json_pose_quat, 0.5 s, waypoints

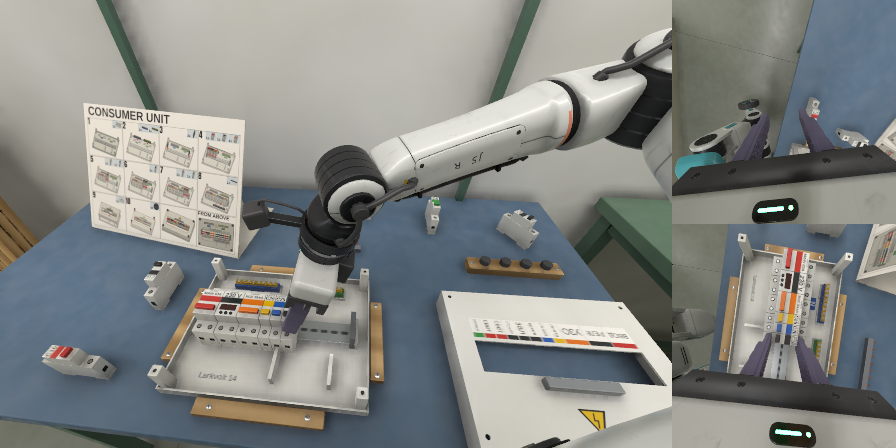R 393 -32 78, 12 29 -95, 92 -39 0, 44. L 361 353 163, 0 0 -100, 100 -2 0, 55. Base. Camera 150 -26 473, 71 -23 -67, -30 -95 0
{"right": {"position": [0.393, -0.032, 0.078], "rotation": [0.088, -0.824, -0.544, -0.132], "gripper": 0.044}, "left": {"position": [0.361, 0.353, 0.163], "rotation": [0.000, -0.714, -0.700, 0.001], "gripper": 0.055}, "base": [0.000, 0.000, 0.000]}

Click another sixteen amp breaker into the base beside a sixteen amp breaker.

{"right": {"position": [0.393, -0.033, 0.083], "rotation": [0.086, -0.824, -0.544, -0.129], "gripper": 0.055}}
